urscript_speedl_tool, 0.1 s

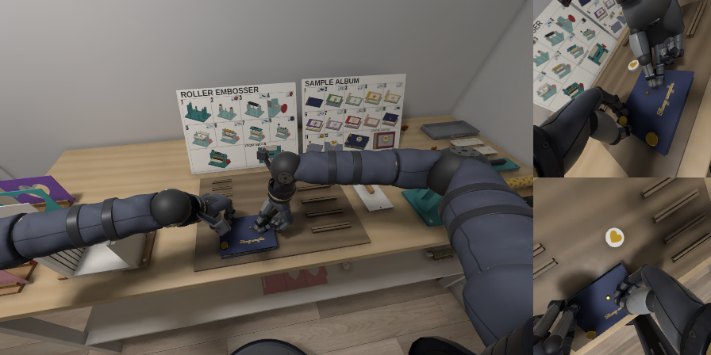R -22 527 317, -63 70 -35, 61 72 34, 0, tips 16 42 124, 24 52 125, 5 47 122, -10 41 60, -21 40 55. L -123 526 326, 0 100 -1, -43 -1 -90, 18, tips 15 -30 124, 23 -63 125, 7 -63 126, -10 -40 66, -21 -40 59. Base. Head -10 46. Camera 575, 0 72 70, 100 0 0

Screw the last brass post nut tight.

speedl(in_tool([0.000, 0.000, 0.000, 0.00, 0.00, 0.00]), a=5) # right
rq_move(255) # right
set_thumb([0.000, 0.000, 0.000]) # right
set_index([0.000, 0.000, 0.000]) # right
set_middle([0.000, 0.000, 0.000]) # right
set_ring([0.000, 0.000, 0.000]) # right
set_little([0.000, 0.000, 0.000]) # right
speedl(in_tool([-0.004, -0.008, -0.002, -0.02, -0.05, -2.10]), a=5) # left
rq_move(220) # left
set_thumb([0.001, -0.017, 0.010]) # left
set_index([0.000, 0.026, 0.000]) # left
set_middle([-0.009, -0.045, 0.004]) # left
set_ring([0.000, 0.000, 0.000]) # left
set_little([0.000, 0.000, 0.000]) # left
set_base([0.000, 0.000, 0.00])
set_head([0.00, 0.00])
